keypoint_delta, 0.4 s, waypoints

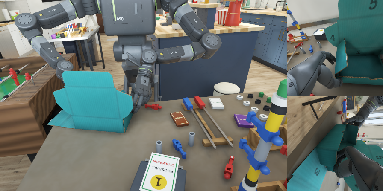R -293 407 603, -11 70 -70, 99 -1 -16, 0, tips 14 44 120, 24 57 125, 4 55 122, -10 43 56, -22 41 51. L -75 391 622, -46 88 -10, -20 1 98, 59, tips 15 -10 124, 22 -87 125, 6 -83 125, -10 -40 63, -21 -40 57. Base. Camera 450, -3 48 87, 100 5 0

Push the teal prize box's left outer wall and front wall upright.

R499513501498500501498501501t505522489i497484493m501490495r500500500l501499500 L498500500503500486497500514t501497501i501504500m500500500r500500501l500500500 B500500500
